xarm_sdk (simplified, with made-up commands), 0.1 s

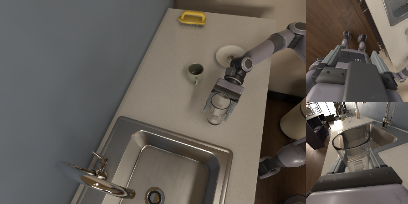R 434 -403 1024, 82 51 -26, 53 -85 0, 66. L 341 -4 1255, 0 0 -100, 0 -100 0, 94. Camera 680 -204 1651, -8 -49 -87, -90 40 -14
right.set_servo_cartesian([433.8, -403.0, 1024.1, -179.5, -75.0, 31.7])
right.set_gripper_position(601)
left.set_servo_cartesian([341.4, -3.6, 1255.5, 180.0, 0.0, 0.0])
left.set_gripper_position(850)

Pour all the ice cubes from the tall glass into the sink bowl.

right.set_servo_cartesian([492.8, -400.0, 1028.0, -181.2, -75.5, 30.3])
right.set_gripper_position(510)
left.set_servo_cartesian([341.5, -3.3, 1255.7, 179.9, 0.0, 0.1])
